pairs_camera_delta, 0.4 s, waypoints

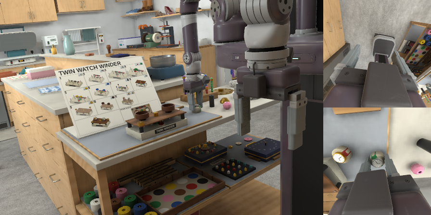R 157 -5 1338, 11 96 26, 74 -25 62, 42. L 192 48 530, 11 96 26, -60 -15 79, 94. Base. Camera 401, -10 -96 -26

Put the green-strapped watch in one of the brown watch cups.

R: position x=-17 y=-34 z=-25 rotation rx=-0.2 ry=+0.0 rz=+0.4 grip=-2 | L: position x=+0 y=+0 z=+0 rotation rx=+0.0 ry=+0.0 rz=+0.0 | base forward=+0 left=+0 turn_left=+0.0
